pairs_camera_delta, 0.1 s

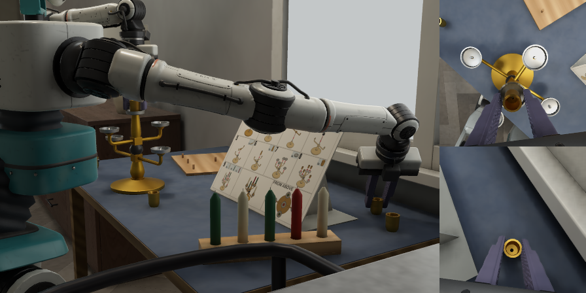R 379 133 1227, 3 71 70, 100 1 -6, 28. L -238 -116 1422, 1 98 19, 99 2 -12, 39. Base. Camera 401, 0 -98 -19

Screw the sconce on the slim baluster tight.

R: position x=+0 y=+0 z=+0 grip=-28 | L: rotation rx=-0.1 ry=-26.5 rz=-5.2 | base forward=+0 left=+0 turn_left=+0.0
